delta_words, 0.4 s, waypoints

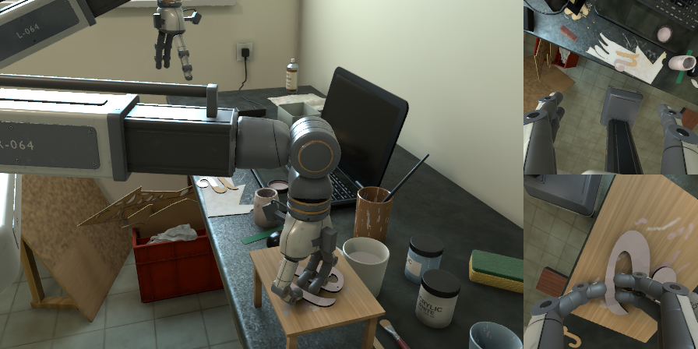R 65 461 520, -1 100 0, 68 1 74, 8, tips 0 -14 130, 12 11 130, -12 12 131. L -220 250 1111, 0 100 0, 58 0 -81, 126, tips 0 75 145, 12 -74 147, -12 -74 147. Camera 579, 0 44 90, 100 -1 0

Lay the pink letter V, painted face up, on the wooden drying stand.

R up 1 open 7t500496500i500504500m500504500 L right 0
